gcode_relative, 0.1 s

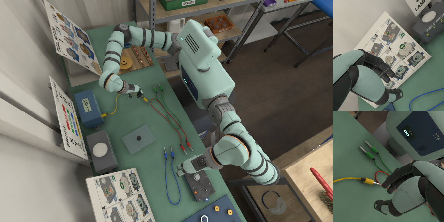R 443 -56 104, 1 0 -100, -99 13 -1, 24, tips 13 21 105, 18 58 105, 3 57 105. L 406 385 291, 0 0 -100, -100 0 0, 23, tips 13 -21 105, 18 -57 105, 4 -57 105. Base. Camera 551 390 859, -27 -35 -90, -90 43 10

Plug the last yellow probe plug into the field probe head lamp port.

T1 G91 G1 X-15.0 Y-2.2 Z-7.0 A0.2 B0.0 C8.4 S23.6
T2 G91 G1 X0.0 Y0.0 Z0.0 A0.0 B0.0 C0.0 S23.3
